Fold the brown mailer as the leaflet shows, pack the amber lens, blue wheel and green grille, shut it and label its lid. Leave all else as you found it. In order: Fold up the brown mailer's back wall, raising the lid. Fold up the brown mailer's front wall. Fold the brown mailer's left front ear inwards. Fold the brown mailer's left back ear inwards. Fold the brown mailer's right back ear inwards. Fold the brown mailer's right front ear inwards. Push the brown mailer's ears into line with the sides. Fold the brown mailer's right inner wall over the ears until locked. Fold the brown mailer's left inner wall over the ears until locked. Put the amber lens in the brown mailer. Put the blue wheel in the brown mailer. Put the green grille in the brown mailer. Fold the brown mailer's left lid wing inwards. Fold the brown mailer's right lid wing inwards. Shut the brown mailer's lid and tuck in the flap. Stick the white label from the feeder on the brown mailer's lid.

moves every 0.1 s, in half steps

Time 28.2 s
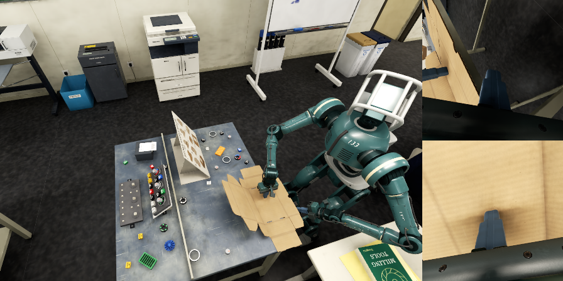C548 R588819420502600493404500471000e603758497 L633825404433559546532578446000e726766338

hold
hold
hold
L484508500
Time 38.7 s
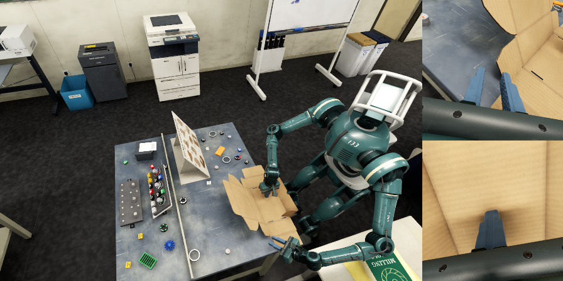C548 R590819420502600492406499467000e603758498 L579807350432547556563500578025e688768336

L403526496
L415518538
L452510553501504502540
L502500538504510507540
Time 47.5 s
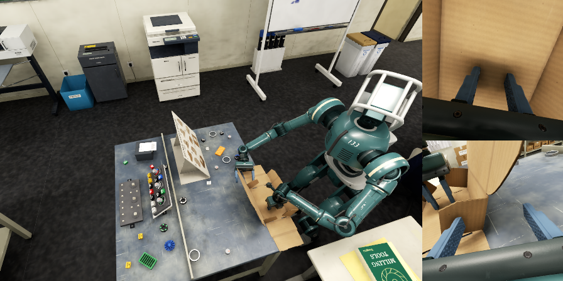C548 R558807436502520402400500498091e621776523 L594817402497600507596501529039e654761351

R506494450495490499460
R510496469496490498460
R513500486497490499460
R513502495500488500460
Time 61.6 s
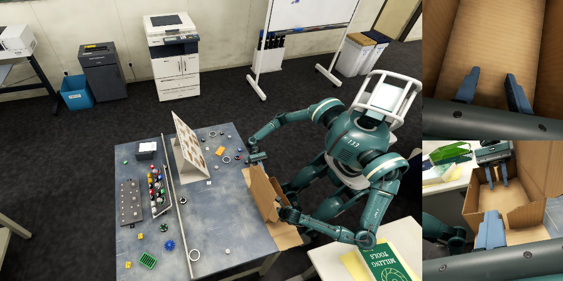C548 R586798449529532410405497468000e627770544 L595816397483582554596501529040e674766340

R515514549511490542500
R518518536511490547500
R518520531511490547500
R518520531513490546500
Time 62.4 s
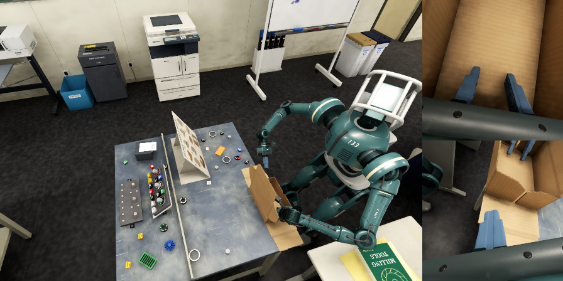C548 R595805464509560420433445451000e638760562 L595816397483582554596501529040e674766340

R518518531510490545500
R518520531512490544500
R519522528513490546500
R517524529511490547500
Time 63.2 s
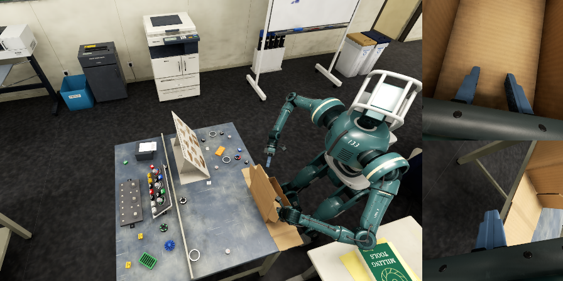C548 R601821476480567429481426436000e648750572 L595816397483582554596501529040e674766340

R477598509e501556469
R463572492
R453540479500500500500
R453518474
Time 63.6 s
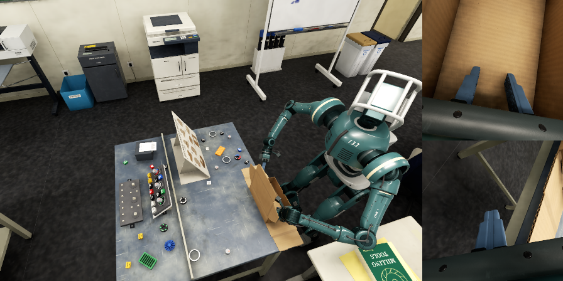C548 R593834474480567428482425436000e647761565 L595816397483582554596501529040e674766340

R458504476
R475474485503498501500
R488442495505496501516
R492420502506494503500
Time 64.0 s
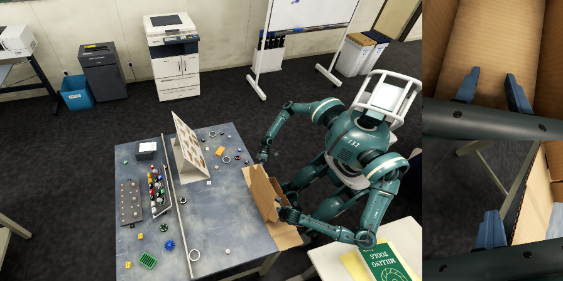C548 R589826472481568429484427434003e643761563 L595816397483582554596501529040e674766340

R488414500509490504536
R477414492513484506500
R466418485517480509539
R463424473520478511500
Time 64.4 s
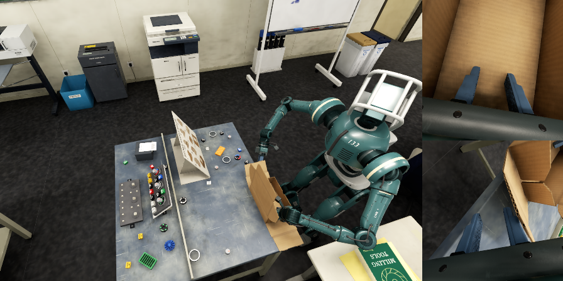C548 R584809470484574435496434425039e638754565 L595816397483582554596501529040e674766340

R465428460520476511524
R470434448520476511500
R478442439519476510500
R494454430519478510500
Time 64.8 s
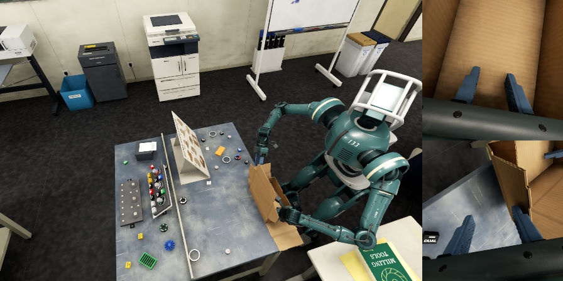C548 R579795459489582444515446417058e626757555 L595816397483582554596501529040e674766340

R506464427518480511500
R514478429520486511500
R515490434523494516500
R515504438528500521500
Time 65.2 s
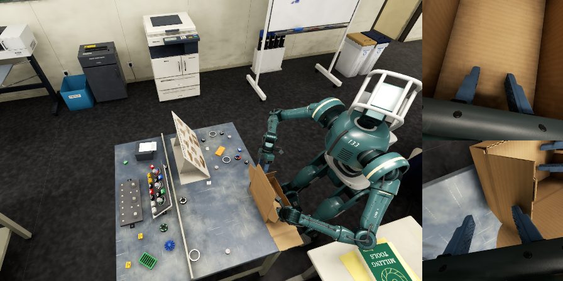C548 R582791445483589457528462412058e614760540 L595816397483582554596501529040e674766340

R513516446532504523500
R512528456533504525500
R509536464534504527500
R507544475535502524500
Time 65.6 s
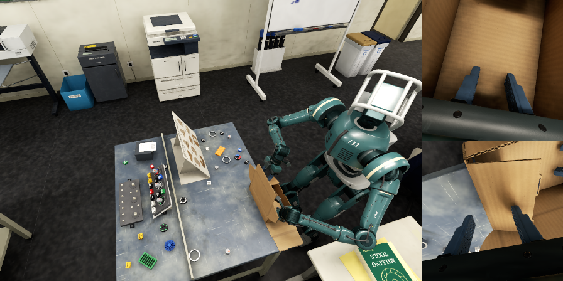C548 R584796436464591480529491405058e608762522 L595816397483582554596501529040e674766340

R504546484534502519500e487504438
R500532493522500510500
R499516498508500502500
R498506501502500499500
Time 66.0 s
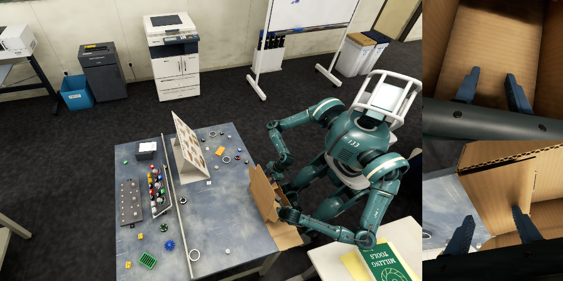C548 R585800435458590492529505404058e607763513 L595816397483582554596501529040e674766340

hold
hold
R487526501507498512504
R474546503516498523500
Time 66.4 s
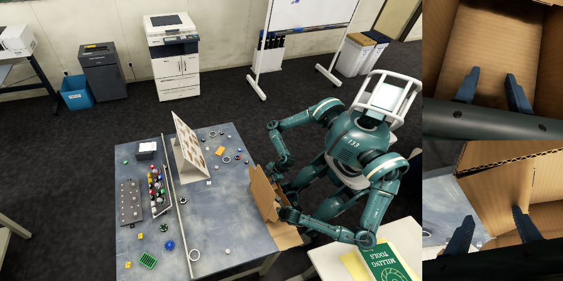C548 R584803435453588495529510405062e607763513 L595816397483582554596501529040e674766340

R465554504521498527500
R465548504519496524460
R476534507514498515460
R488518507506500506460
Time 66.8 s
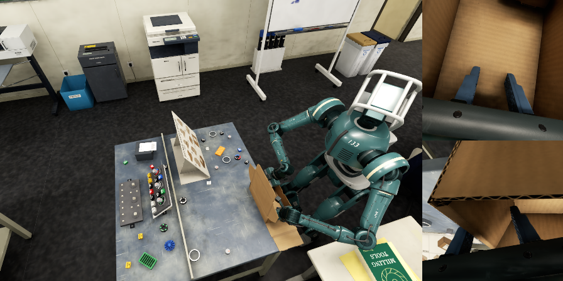C548 R579811436441580503528524407049e608765510 L595816397483582554596501529040e674766340

R492508509501500502460
R493506511500500500460
R490506515502502499463
R488510516
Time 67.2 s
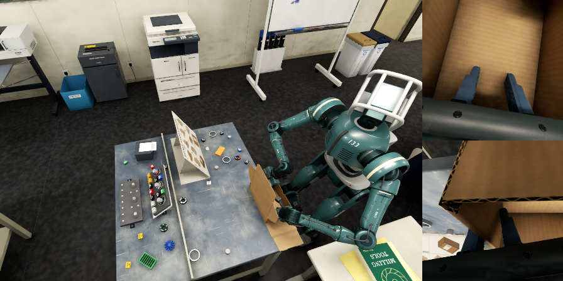C548 R578811438441580501529522407019e608765512 L595816397483582554596501529040e674766341

R492512509
hold
hold
R492518507507504500497
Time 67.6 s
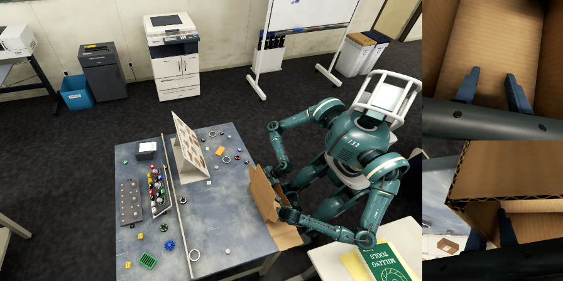C548 R578811438441581499530521407017e608765513 L595816397483582554596501529040e674766341

R493522508
R492528509
R493532511
R493534511
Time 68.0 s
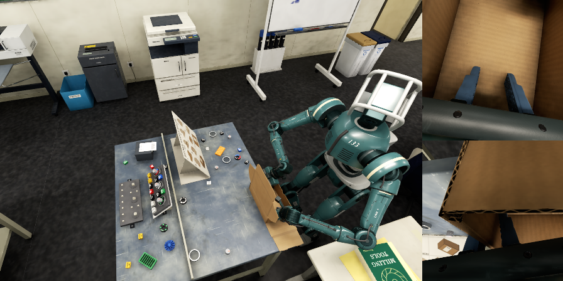C548 R577813438440580500529521407020e608765513 L595816397483582554596501529040e674766341

R494538513
R495540512509502499508
R495542512
R495538512509502499508
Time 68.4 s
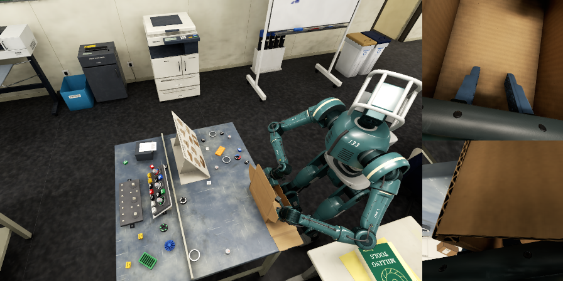C548 R577815438441581500529522407023e609766513 L595816397483582554596501529040e674766341

R495534512507502500508
hold
hold
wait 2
R493526508497502499490 L503504498
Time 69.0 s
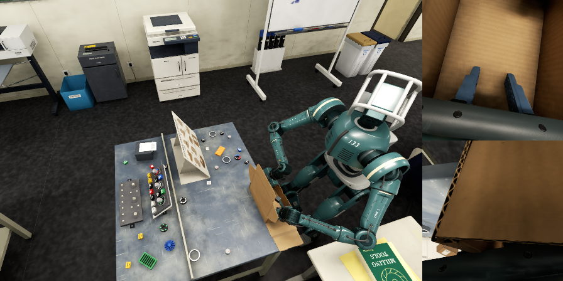C548 R577815438441581501530522407022e609766513 L595816397483582554596501529040e674766341

R495522507490502499500e502500520 L505476497498500497460e501484486
R495516507487502498500 L504436495e499470475
R495512507488500500490 L506404490498500501500
R494508506486500499491 L515402478499506505500
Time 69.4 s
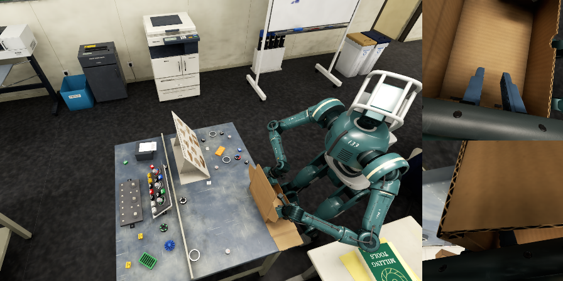C548 R578815438445583493529512405015e609766517 L597805396484583553596500529022e674761336

R494506506487500501492 L525414467499514510500
R494504506493500504494 L534442459498524520500
R494506506500500504495 L541470455497532527500
R495506503505500504495 L546488455497536530500
